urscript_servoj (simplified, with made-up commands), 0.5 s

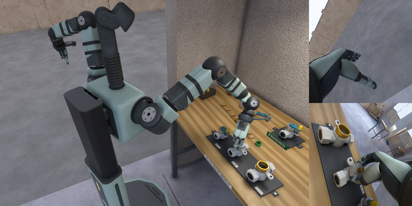R joints 127 14 -11 88 41 -65 118, 395 -430 79, 1 -1 -100, -98 -18 -1, 35, tips 12 13 105, 21 60 105, 3 62 105, -9 36 47. L joints 167 10 -115 111 -43 -23 -7, 75 628 320, 0 3 -100, -31 -95 -2, 81, tips 13 10 103, 18 -89 104, 3 -89 105, -11 -90 102. Torso joints 719. Base. Camera -306 -670 810, 52 62 -58, 73 -68 -7
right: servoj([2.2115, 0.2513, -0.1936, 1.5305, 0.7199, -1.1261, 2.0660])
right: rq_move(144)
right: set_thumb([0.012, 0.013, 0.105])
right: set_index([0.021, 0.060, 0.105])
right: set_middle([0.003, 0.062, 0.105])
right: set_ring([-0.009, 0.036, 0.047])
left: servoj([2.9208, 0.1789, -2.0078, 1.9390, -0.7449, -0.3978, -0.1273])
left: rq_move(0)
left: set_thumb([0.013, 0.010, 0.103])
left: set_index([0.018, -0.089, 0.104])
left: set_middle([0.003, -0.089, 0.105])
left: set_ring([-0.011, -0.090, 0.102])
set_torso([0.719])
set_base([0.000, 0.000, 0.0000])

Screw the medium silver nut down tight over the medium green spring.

right: servoj([2.1775, 0.4268, -0.1025, 1.3590, 0.8406, -1.3375, 2.3406])
right: rq_move(194)
right: set_thumb([0.019, 0.057, 0.086])
right: set_index([0.017, 0.039, 0.098])
right: set_middle([0.004, 0.040, 0.096])
left: servoj([2.9207, 0.1832, -2.0059, 1.9368, -0.7437, -0.3955, -0.1266])
set_base([0.000, 0.000, 0.0003])
